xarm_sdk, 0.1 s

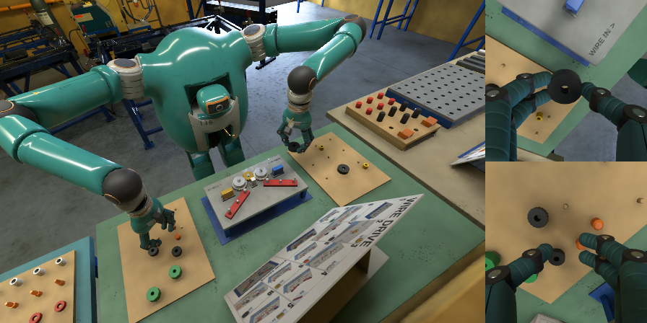R 445 -311 66, -1 0 -100, -69 72 1, 29, tips 0 -24 145, 12 22 147, -12 22 147. L 384 177 121, 0 1 -100, -87 -49 0, 31, tips 0 24 145, 12 -24 146, -12 -24 147. Base. Camera 809 -193 650, -62 26 -74, 46 89 -7
right.set_servo_cartesian([445.2, -311.5, 65.6, 179.7, -0.2, -136.2])
right.set_gripper_position(193)
right.move_thumb(0.0, -23.5, 145.4)
right.move_index(11.5, 22.4, 146.6)
right.move_middle(-11.5, 22.2, 146.6)
left.set_servo_cartesian([384.2, 177.2, 121.1, -179.8, 0.8, -60.6])
left.set_gripper_position(207)
left.move_thumb(0.0, 24.2, 145.0)
left.move_index(11.5, -23.5, 146.1)
left.move_middle(-11.5, -23.7, 146.5)
base.move(0.0, 0.0, 0.0)

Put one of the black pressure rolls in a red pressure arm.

right.set_servo_cartesian([445.1, -311.5, 65.7, 179.7, -0.2, -136.2])
right.set_gripper_position(195)
right.move_thumb(0.0, -23.6, 145.4)
right.move_index(11.5, 21.9, 146.6)
right.move_middle(-11.5, 21.5, 146.6)
left.set_servo_cartesian([397.4, 125.7, 126.6, -180.0, 0.5, -56.6])
left.set_gripper_position(106)
left.move_thumb(0.0, 9.9, 140.5)
left.move_index(11.5, -12.7, 143.2)
left.move_middle(-11.5, -12.3, 143.5)
